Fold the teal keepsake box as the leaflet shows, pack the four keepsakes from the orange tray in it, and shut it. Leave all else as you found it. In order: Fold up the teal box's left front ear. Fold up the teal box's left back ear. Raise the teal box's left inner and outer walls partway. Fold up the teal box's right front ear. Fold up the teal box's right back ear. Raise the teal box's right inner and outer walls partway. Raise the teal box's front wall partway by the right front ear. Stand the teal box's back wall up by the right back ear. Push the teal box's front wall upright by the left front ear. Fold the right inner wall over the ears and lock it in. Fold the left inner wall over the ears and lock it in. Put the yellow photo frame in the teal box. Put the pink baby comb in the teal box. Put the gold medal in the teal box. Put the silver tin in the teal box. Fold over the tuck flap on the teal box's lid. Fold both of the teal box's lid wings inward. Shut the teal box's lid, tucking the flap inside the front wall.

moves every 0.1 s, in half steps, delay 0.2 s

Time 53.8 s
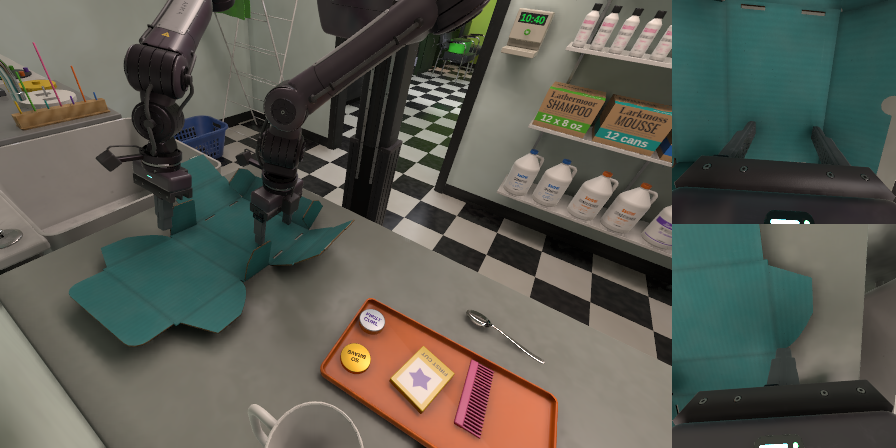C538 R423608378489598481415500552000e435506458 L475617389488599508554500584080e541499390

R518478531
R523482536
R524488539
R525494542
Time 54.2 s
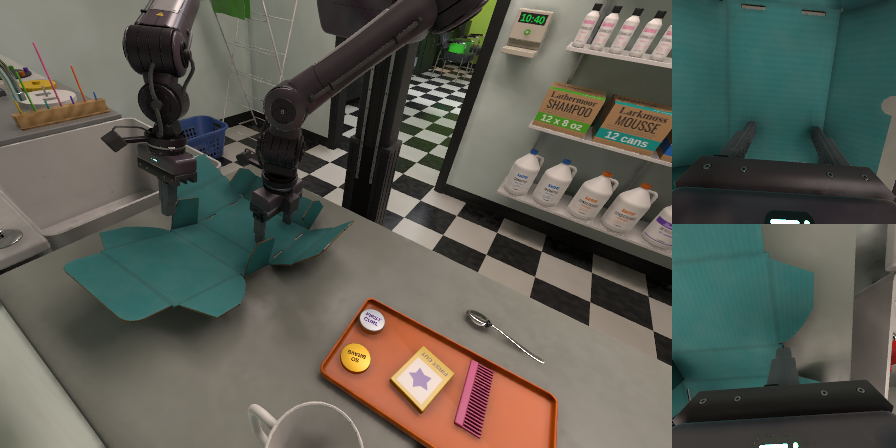C538 R425601383488597481415500553000e426503463 L476617390488599508555500584080e540499390

R527504547
R528510549
R528518551
R528526549e487506518
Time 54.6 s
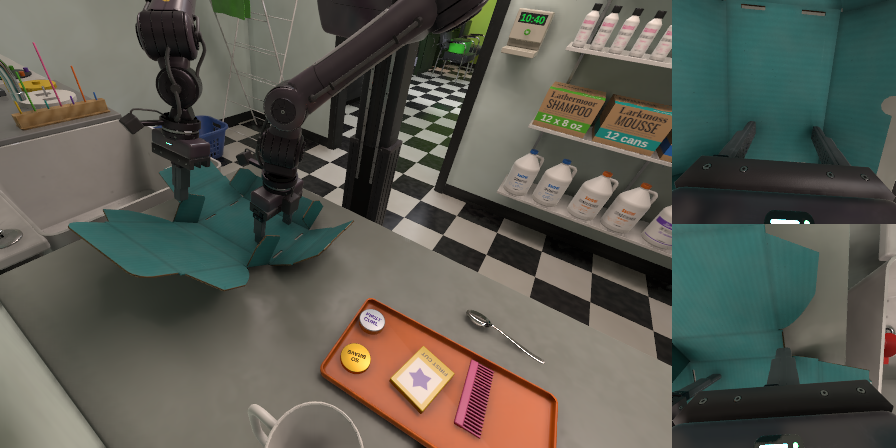C538 R430597391488597480415500552000e419501470 L476617390488599508555500584080e540499390

R525530546
R515534529
R505532510
hold
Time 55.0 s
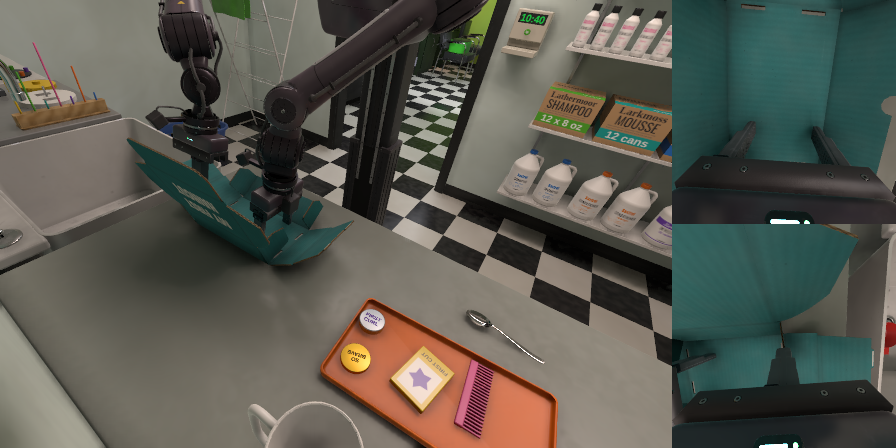C538 R435600399489598481415500552000e416502474 L476617390488599508555500584080e540499390

R496526499
R496526499
hold
hold
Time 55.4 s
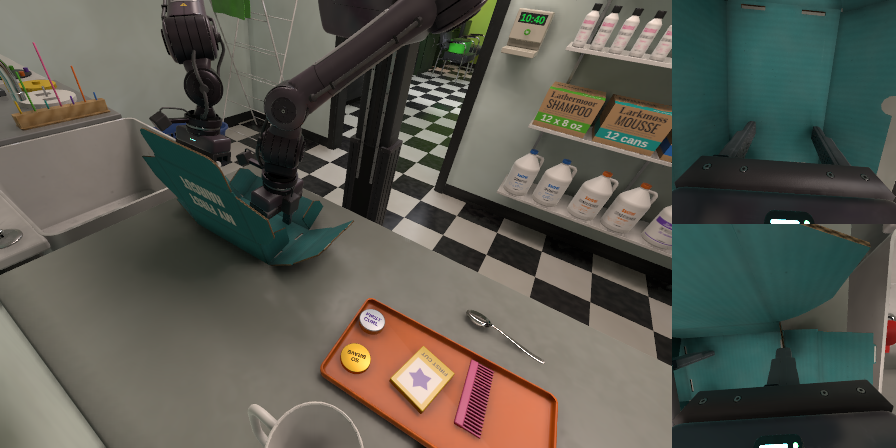C538 R436600400489598482415500552000e417502474 L476617390488599508555500584080e540500390

R500526504
R505526510
R509526516
R507522515 L507522505
R503520510 L507488505499498497500
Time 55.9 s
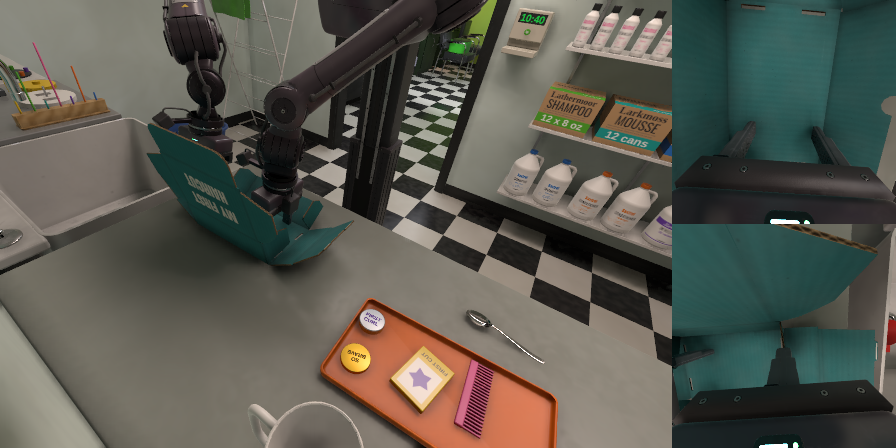C538 R437601401489598481415500552000e416502475 L476617390488599508555500584080e540499390

L507446505498498495500
R499516504 L501410503495500496500
L505404504496500494460e508436490
Re506508496 L515408506496500494460e512436492
